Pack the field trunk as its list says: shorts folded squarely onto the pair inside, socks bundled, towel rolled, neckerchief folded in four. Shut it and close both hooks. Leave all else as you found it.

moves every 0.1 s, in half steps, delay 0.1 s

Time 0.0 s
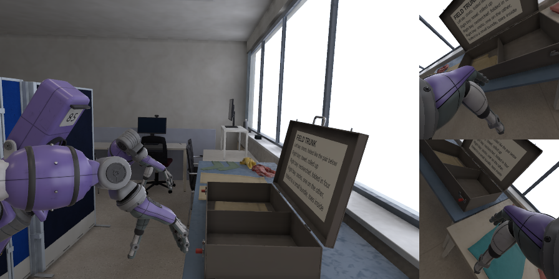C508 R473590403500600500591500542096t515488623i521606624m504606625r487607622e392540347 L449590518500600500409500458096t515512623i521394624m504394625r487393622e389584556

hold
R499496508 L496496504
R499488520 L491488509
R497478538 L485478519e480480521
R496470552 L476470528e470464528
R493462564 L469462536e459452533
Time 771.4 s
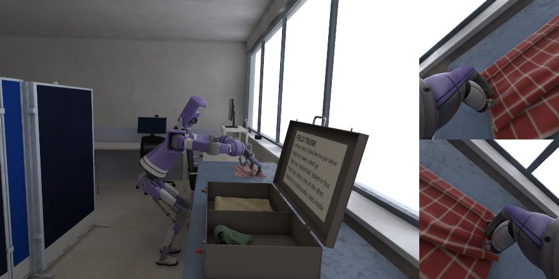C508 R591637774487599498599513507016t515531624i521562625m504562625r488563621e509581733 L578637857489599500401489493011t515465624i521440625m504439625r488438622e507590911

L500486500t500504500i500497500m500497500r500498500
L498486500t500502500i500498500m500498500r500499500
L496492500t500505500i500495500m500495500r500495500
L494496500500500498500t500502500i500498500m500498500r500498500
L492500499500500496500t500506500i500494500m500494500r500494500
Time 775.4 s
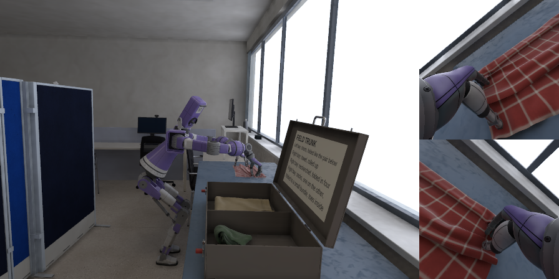C508 R591637774487599498599513507016t515531624i521562625m504562625r488563621e509581733 L574637857501600500400501493089t514503625i521402627m504396626r487401622e503593916

Lt501491501m500503500r500501500
Lt501496501r500502500
L502504500t501499500i500499499r500501500
L504504500t501505499i500496499m500499500r500498500
L506506502t501515497i501489498m500495500r500492500
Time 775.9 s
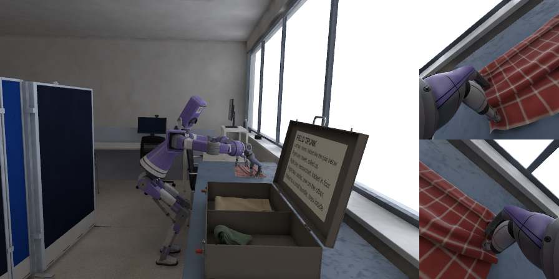C508 R591637774487599498599513507016t515531624i521562625m504562625r488563621e509581733 L574637857500600500400500493077t514495627i520407627m504400626r487403622e503593916

L508504503t501512498m500499500r500495500
L506500500500500500500t501514496i500493498m500496499r500495499
L502492500500500504500t500506498i500499499m500499499r500500499
L502486500500500506500t500502499i500499499m500497499r500499500
L502482500499500508500t500496501i500500501m500501500r500501500e508482495
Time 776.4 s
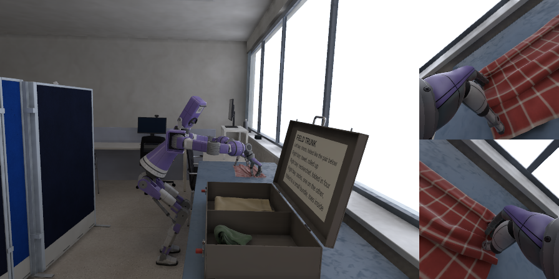C508 R591637774487599498599513507016t515531624i521562625m504562625r488563621e509581733 L575636857499600500400499493096t515512623i521397625m504396625r487396621e503592915

L504488498i500502501m500503501r500502500
L506492498i500503501m500502500r500501500
L506498500500500502500t500496501i500504501r500505500
L506498502t500495502i500504501m500501500r500506500
L506500502t500498500i500502500m500503500r500502500
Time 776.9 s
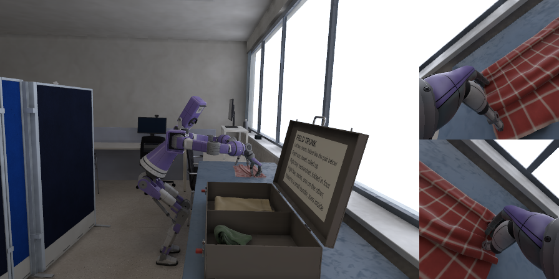C508 R591637774487599498599513507016t515531624i521562625m504562625r488563621e509581733 L576634857495600500400495493093t515507624i521400626m504398625r487399622e505590914

L506500500t500497500i500504500m500506501r500504500
L506498500t500494499m500505500r500505500
L506498500t500493499i500503499m500506500
L506498500500500502500t499494499i500503500r500505500
L506500498i500504500m500505500r500505500
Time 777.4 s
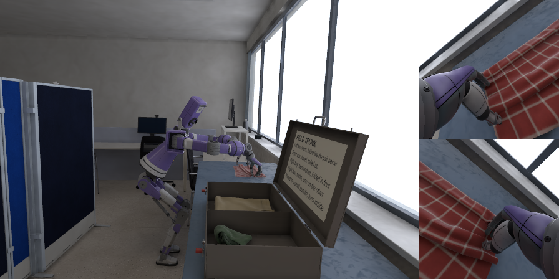C508 R591637774487599498599513507016t515531624i521562625m504562625r488563621e509581733 L577634857495600500400495493078t516498624i521406625m504405625r487407621e505590913

L508498499t500495500i500505500m500505500r500505500
L508498501t500495500i500505500m500505500r500505500
L506498500500500502500i500504500m500505500r500505500
L506500500t500496500i500505500m500505500r500505500
L506500500t500496500m500505500r500505500
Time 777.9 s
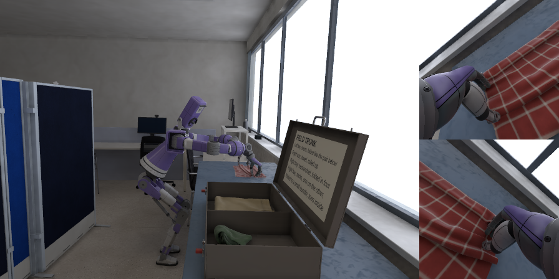C508 R591637774487599498599513507016t515531624i521562625m504562625r488563621e509581733 L579633857493600500400493493065t515492624i521412625m504412625r487414621e506589912

L506498500t500496500i500505500m500505500r500505500
L506498500500500502500t500496500i500505500m500505500r500505500
L506498500t500496500i500505500m500505500r500505500
L506500500500500502500t500496500i500505500m500505500r500505500
L506500500500500502500t500496500i500505500m500505500r500505500
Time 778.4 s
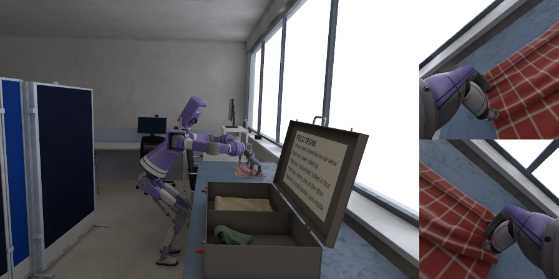C508 R591637774487599498599513507016t515531624i521562625m504562625r488563621e509581733 L581633857492600500401492493051t515486624i521420625m504420625r487422621e507589910

L506502500500500500500t500496500i500505500m500505500
L502508500500500496500t500496500i500505500m500505500
L498514500501500492500t500496500r500501500
L498514502501500490500m500501500r500501500
L500514500501500492500t500492499i500505499m500502499r500506500
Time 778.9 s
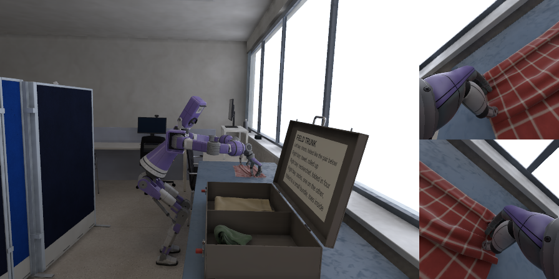C508 R591637774487599498599513507016t515531624i521562625m504562625r488563621e509581733 L581635857495600500400495493038t515480624i521427625m504427625r487426621e507590911

L500516500501500492500t500499500i500501500m500501500r500503500
L500512500500500494500t500495499i500504499m500503499r500505500
L498504500500500496500t500502500i500498500m500500501r500497500
hold
Lt500504501
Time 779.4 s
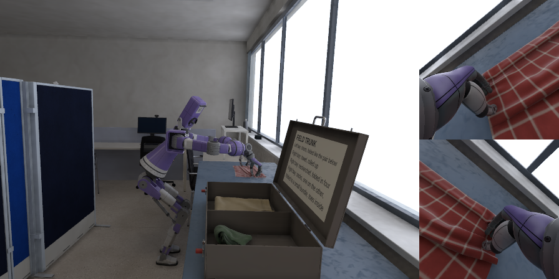C508 R591637774487599498599513507016t515531624i521562625m504562625r488563621e509581733 L581637857501600500400501493032t515476624i521430625m504429625r487430622e506592912

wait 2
Li500499501m500501500r500501500
R500502500500500502500 L500504500t501500500i500501500
R500502500502500502500 L502506500
R500502500 L500506500
R500502500500502498500t500501500m500501500r500499500 L498506500500500498500t500498500i500502500m500502499r500502500
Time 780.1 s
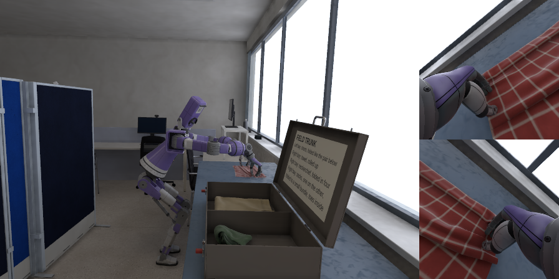C508 R591637774486599499599514507016t515531624i521562625m504562625r488563621e509581733 L582637857501600500400501493035t515478624i521428625m504429626r487428622e506592912

R500502500i500499500m500499500 L498508502t501496499i500501500r500506500
R500502500500500498500 L496508502500500498500t501491499i500504500m500503499
R500502500t500505499i500498500r500495500 L496508500t501486497i500506499m500504499
Rt501511497i500495498m500498499 L496506500500500498500i500506499
R500502500t501514496i500493498m500497499 L496506500t501491498i500505499m500504500r500502500
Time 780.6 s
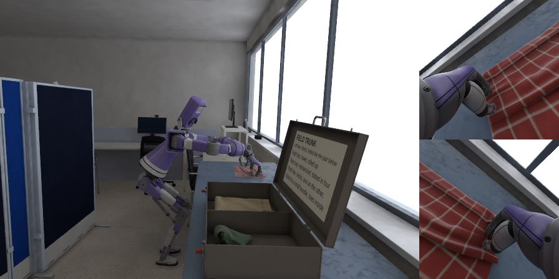C508 R591637774488599499599512507013t515533624i521561625m504562625r488561622e509582733 L581637857502600500400502493023t515471623i521433625m504432624r487434622e505592913

Rr500498500 L496504500t501494499i500504499m500504500r500503500
R498500500 L494502500i500504500r500503500
Rt500502500m500499500r500498500 L494502500500500498500t500496500i500504500m500503500r500503500
Rt499489503i500504501m500501501r500503500 L496502500m500503500r500503500
Rt499491503m500502501r500503500 L496502500t500497499i500504499r500504500
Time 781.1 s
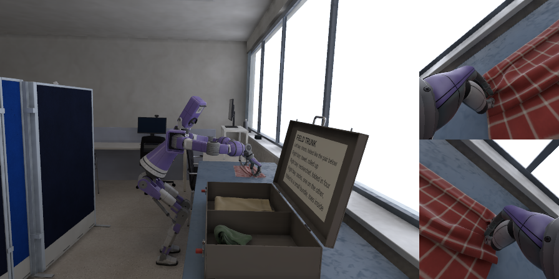C508 R591637774488599499599512507000t516544621i521556624m504559624r488557622e509582732 L580638857503600500400503493007t516460621i521439624m504438624r487437622e504593914

R500500500t499491502m500501501 L496502500t500497499i500504499m500503499r500504500
Ri500501501 L496502500500500498500t500497499i500504499
R498500500 Lm500502500
Lm500502500r500501500
hold
